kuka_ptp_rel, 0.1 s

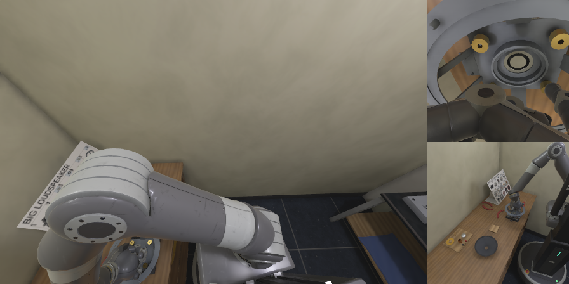R joints -73 39 23 116 -62 60 43, 131 432 88, 35 -18 -92, 34 94 -5, 17, tips 0 30 123, 30 -53 61, 0 71 182, -30 -55 58. Torso joints 818. Base. Camera 15 142 864, 64 -13 -75, -20 -98 0

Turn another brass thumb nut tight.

PTP_REL {A1 -0.11, A2 0.12, A3 -0.01, A4 -0.16, A5 -0.02, A6 0.14, A7 -0.02}
GRIP(17.6)
SET_thumb({thumb_x 0.0, thumb_y 0.5, thumb_z 1.4})
SET_base({forward -0.1, left 0.0, turn_left 0.04})
